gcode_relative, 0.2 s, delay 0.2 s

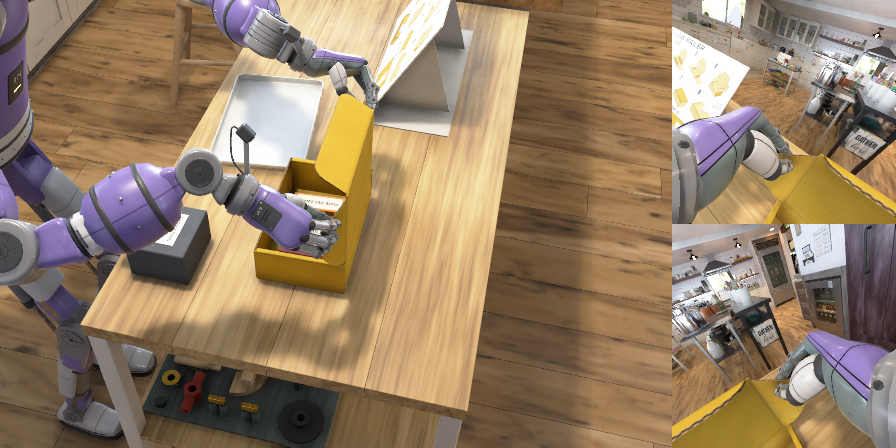R 661 -157 199, 56 56 -62, 71 -71 1, 0, tips 15 37 124, 21 49 124, 4 53 125, -13 58 122. L 653 143 198, 60 -52 -61, -66 -75 -1, 0, tips 15 -38 124, 21 -51 124, 4 -55 125, -13 -60 121. Base. Camera 862 -976 1088, -16 67 -72, 97 24 1

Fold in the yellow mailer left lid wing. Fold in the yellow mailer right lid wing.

T1 G91 G1 X-10.7 Y12.1 Z-0.9 A0.1 B-0.4 C-7.6 S0.0
T2 G91 G1 X-9.8 Y-12.7 Z-1.5 A0.1 B-0.2 C7.6 S0.0
